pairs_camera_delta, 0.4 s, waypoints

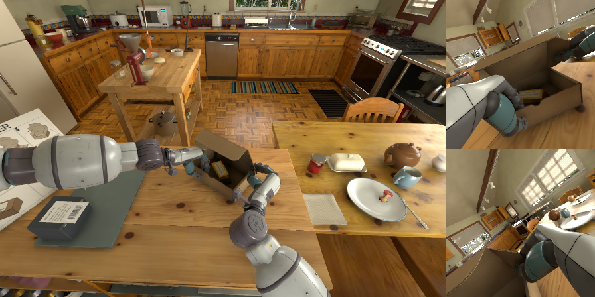R 123 76 710, -22 -41 88, 95 -31 9, 0, tips 24 47 153, 30 64 154, 6 68 156. L -90 99 779, 28 68 67, -58 68 -45, 13, tips 22 -41 153, 30 -75 154, 6 -73 154. Base. Head 9 41. Camera 646, 0 -75 -66

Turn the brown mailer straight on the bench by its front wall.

R: position x=-2 y=+6 z=+5 rotation rx=-0.8 ry=-0.3 rz=-0.1 thumb thumb_x=-1 thumb_y=+13 thumb_z=-4 index index_x=-1 index_y=-8 index_z=-3 middle middle_x=+0 middle_y=-10 middle_z=-4 | L: position x=+0 y=+0 z=+1 rotation rx=-0.1 ry=+0.0 rz=+0.0 grip=-12 thumb thumb_x=+0 thumb_y=-5 thumb_z=+0 index index_x=+0 index_y=+8 index_z=+0 middle middle_x=+0 middle_y=+8 middle_z=+0 | base forward=+0 left=+0 turn_left=+0.0 | head pan=+0.2 tilt=+0.0
